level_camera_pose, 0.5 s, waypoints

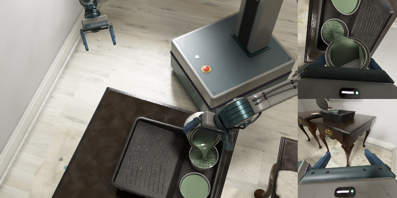R -260 1287 1074, 26 35 -90, -95 -9 -31, 110. L 129 1173 586, -44 89 13, -89 -45 3, 106. Camera 1891, -3 85 52, 100 4 0
R435822518526535410405491469110 L532793396456589513411455503106

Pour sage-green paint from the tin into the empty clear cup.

R435822519526535410405491469110 L533794395453585524412452498090
